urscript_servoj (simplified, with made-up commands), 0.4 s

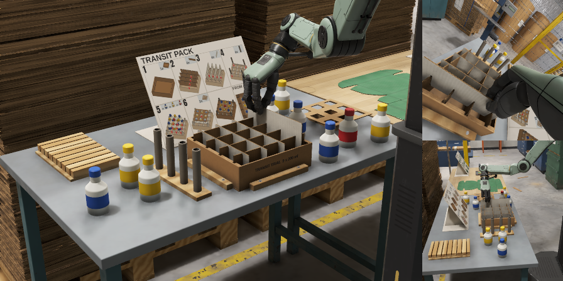R joints 20 29 58 39 -101 -108, 599 -53 134, 1 8 -100, -1 100 8, 0, tips 20 48 148, 31 64 150, 8 65 150, -14 51 67. Torso joints 828. Base. Camera -815 994 780, 78 -48 -39, -53 -85 -2
servoj([0.3454, 0.5125, 1.0131, 0.6882, -1.7650, -1.8800])
rq_move(255)
set_thumb([0.020, 0.048, 0.148])
set_index([0.031, 0.064, 0.150])
set_middle([0.008, 0.065, 0.150])
set_ring([-0.014, 0.051, 0.067])
set_torso([0.828])
set_base([0.000, 0.000, 0.0000])

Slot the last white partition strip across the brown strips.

servoj([0.3447, 0.5368, 0.8821, 0.6760, -1.6791, -1.9490])
set_thumb([0.021, 0.062, 0.143])
set_index([0.029, 0.056, 0.147])
set_middle([0.008, 0.059, 0.146])
set_base([0.000, 0.000, 0.0003])
